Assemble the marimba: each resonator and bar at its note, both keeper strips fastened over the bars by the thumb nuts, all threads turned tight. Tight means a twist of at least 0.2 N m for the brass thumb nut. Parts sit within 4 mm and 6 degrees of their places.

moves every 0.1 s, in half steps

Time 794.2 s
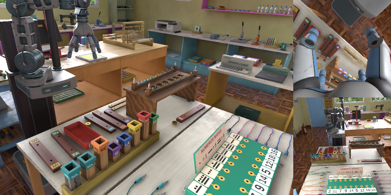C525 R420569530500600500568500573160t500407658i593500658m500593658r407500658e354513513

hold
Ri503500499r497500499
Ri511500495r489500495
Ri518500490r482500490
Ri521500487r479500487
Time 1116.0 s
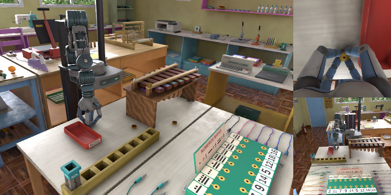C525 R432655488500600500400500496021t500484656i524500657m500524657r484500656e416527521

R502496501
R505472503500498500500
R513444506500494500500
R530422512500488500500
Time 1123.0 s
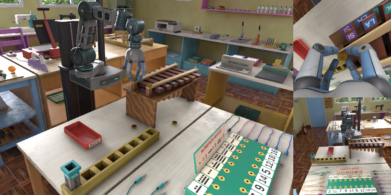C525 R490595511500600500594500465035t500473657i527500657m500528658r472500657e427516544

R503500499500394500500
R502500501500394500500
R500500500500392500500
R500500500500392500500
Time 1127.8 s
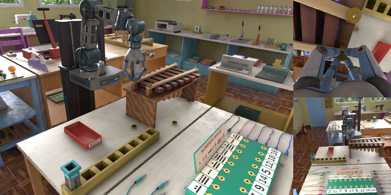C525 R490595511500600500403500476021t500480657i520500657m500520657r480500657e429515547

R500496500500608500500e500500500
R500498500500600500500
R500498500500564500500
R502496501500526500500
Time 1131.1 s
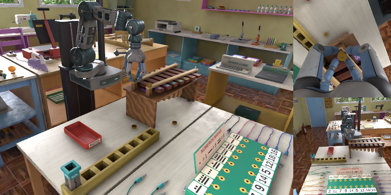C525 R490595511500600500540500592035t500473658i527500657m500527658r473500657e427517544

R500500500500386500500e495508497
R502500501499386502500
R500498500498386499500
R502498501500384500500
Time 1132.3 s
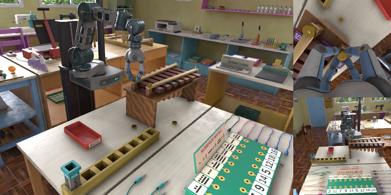C525 R490595511500600500430500571028t500477658i524500657m500524658r476500657e427518544

R500500500500590500500t500506500i495500500m500495500r505500500
R500500500500610500500t500501500i499500500m500495500r505500500
R499500502500614500500t500500499m500499500r502500500
R499500502500616500500t500507496i491500496m500491496r508500496
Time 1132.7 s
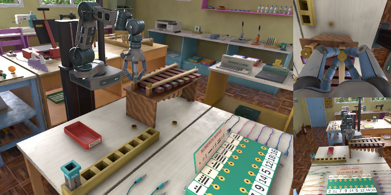C525 R490595511500600500494500600024t500478658i523500658m500521658r479500658e427517544

R500500500500616500500t500514494i483500492m500484492r515500492
R500500500500614500500t500517492i477500488m500479488r521500488e499504497
R500500500500614500500
R499498502500616500500
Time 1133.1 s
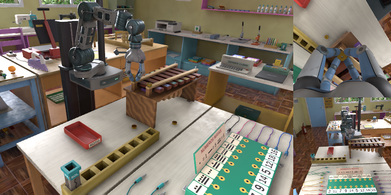C525 R490595511500600500570500571021t500480658i520500657m500520657r480500657e427517544

R500498500502616501500i479500489
R500498500500614500500
R499498502500614500500
R499498502500614500500
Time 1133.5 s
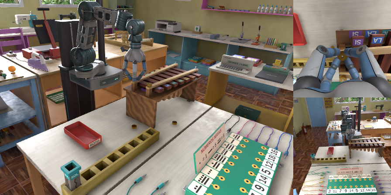C525 R490595511500600500600500495021t500480657i520500657m500520657r480500657e428516544

R500498500500614500500
R502498501500616500500
R502498501501616498500
R502498501498614499500e496500500
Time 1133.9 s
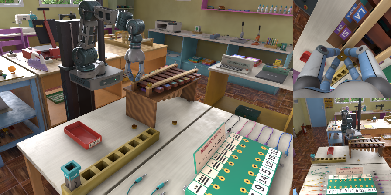C525 R490595511500600500564501423021t500480658i520500657m500520657r480500657e428516545

R502498501500614500500
R500498500500616500500
R500498500500616500500
R500498500498614499500
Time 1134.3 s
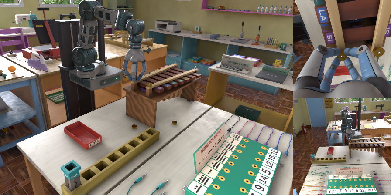C525 R490595511500600500486500401021t500480657i520500657m500520657r480500657e428516545

R500498500498614499500
R500498500500616500500
R500498500500616500500
R500498500500614500500
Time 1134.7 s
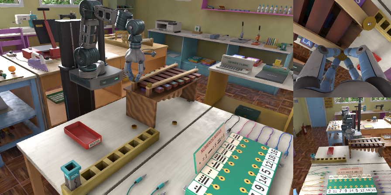C525 R490595511500600500417500444021t500480657i520500657m500520657r480500657e429515546

R500498500500614500500
R500498500500616500500e499502502
R500498500500608500500
R500498500500568500500
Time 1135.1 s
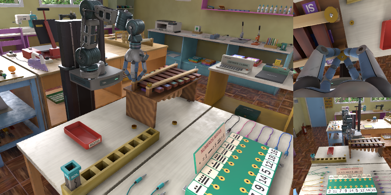C525 R490595511500600500402500522021t500480657i520500657m500520657r480500657e429515547

R500498500500526500500
hold
hold
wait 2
R500496500t500515493i479499489r520499489
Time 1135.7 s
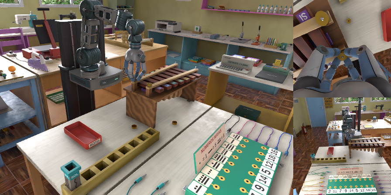C525 R490595511500600500406500533021t500480657i520500657m500520657r480500657e429515547

Ri479499489r520499489
Ri479499489r520499489
Ri479499489r520499489
Ri479499489r520499489
Ri479499489r520499489
Rt500511495i484499492m500484492r515499492
R500496500500496500500t500504499i494500498m500495498r505500498
R500496500500484500500t500499500i501500500m500501500r499500500
R500496500500448500500t500497500i503500500m500503500r497500500
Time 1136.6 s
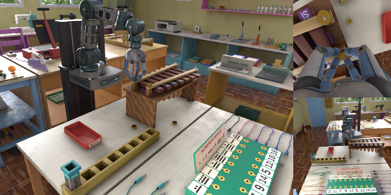C525 R490595511500600500403500524024t500479658i522500658m500522658r478500658e429515547

R500498500500410500500t500495499i505500499m500505499r495500499
R498500499500390500500t500494499i506500499m500506499r494500499
R498500499500384500500t500496500i504500500r496500500
R499500502500384500500m500502500
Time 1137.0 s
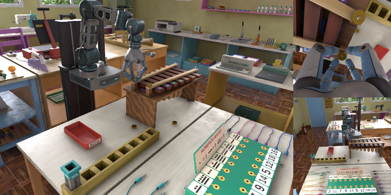C525 R490594511500600500415500448036t500473657i527500657m500528657r473500657e429515546

R499500502500386500500
R500500500500386500500
R500500500500384500500i499500500
R500500500500384500500
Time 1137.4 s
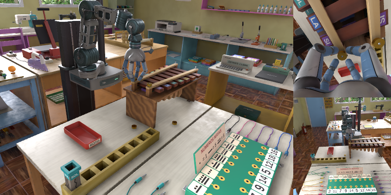C525 R490595511500600500481500402036t500473658i527500658m500528657r473500657e428515546

R500500500500386500500
R500500500500386500500
R500500500500386500500e495506492
R500500500500386500500
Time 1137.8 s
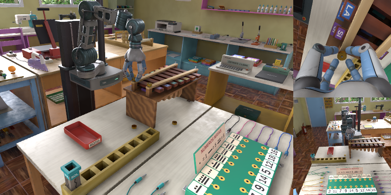C525 R490595511500600500560500420036t500473658i527500657m500528657r473500657e428516545

R498500499500386500500
R500500500500384500500
R502500501500384500500
R500500500500386500500
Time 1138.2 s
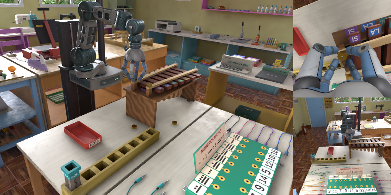C525 R490595511500600500600500491036t500473658i527500657m500528657r473500657e427516544

R500500500500386500500
R500500500500386500500
R500500500498386499500
R500500500498386499500
